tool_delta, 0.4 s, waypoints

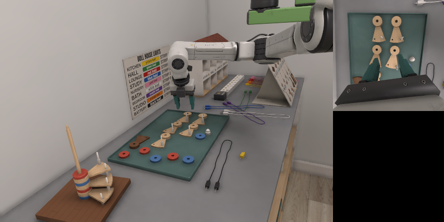R 45 382 980, 8 95 31, 97 0 -26, 52. Base. Camera 509, -4 38 92, 100 10 0

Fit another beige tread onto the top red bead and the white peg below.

R605544564479523547500 B500500500
